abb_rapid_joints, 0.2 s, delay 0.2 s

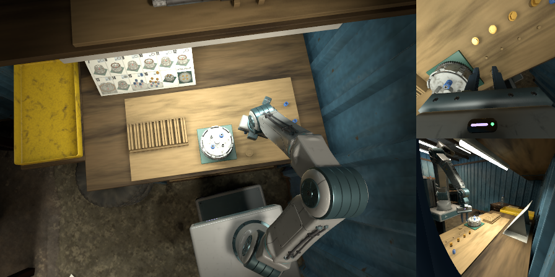R joints 39 26 31 123 -22 36 39, 458 -91 115, 0 1 -100, -52 -85 0, 27. Torso joints 565. Base. Camera 284 122 1128, 18 -5 -98, -23 -97 0
MoveAbsJ [39.4,26.3,31.2,123.4,-22.4,35.9,39.2], vmax, fine, tool0;
g_MoveTo 26.5;
Set_torso [564.7];
Set_base [0.0,0.0,0.0];

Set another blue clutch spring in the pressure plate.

MoveAbsJ [50.9,33.9,32.4,116.3,-28.9,37.9,20.4], vmax, fine, tool0;
